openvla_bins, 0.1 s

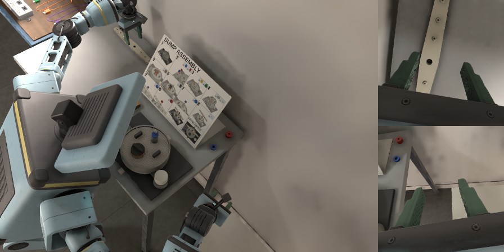R 116 260 1317, 40 -14 90, 77 58 -26, 52. L -267 -423 1818, 4 67 74, -73 52 -44, 64. Base. Camera 2271, 12 -52 -84

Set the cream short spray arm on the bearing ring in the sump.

128 128 128 128 128 128 120 127 126 133 130 127 131 148 128 128 128
